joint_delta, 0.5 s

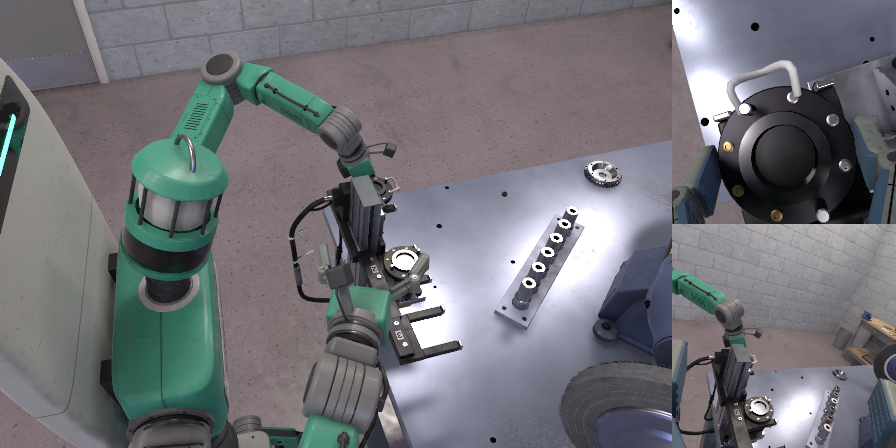R joints 162 64 66 125 -30 -22 162, 349 -139 566, 41 91 -7, 91 -40 11, 116. L joints 126 63 66 120 -92 -75 -126, 500 345 201, 42 -1 -91, -3 -100 0, 90. Torso joints 337. Base. Camera 186 -619 1172, 15 66 -74, 98 -21 1

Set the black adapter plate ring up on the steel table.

R501501498503498502501500 L453430503332523544398486 T501 B500500500
